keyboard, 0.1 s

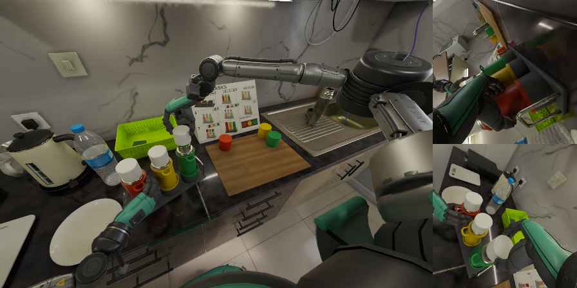R -113 293 389, 0 100 -4, -98 1 21, 51, tips 15 14 124, 23 79 126, 6 79 125, -10 43 56, -22 41 51. L -251 444 261, -49 17 85, -87 -1 -50, 61, tips 15 -8 124, 21 -84 126, 4 -85 125, -13 -85 122, -28 -84 109. Base. Head -23 40. Camera 550, 1 67 74, 100 -1 0

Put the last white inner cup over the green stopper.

R> f9 x15 L> x15
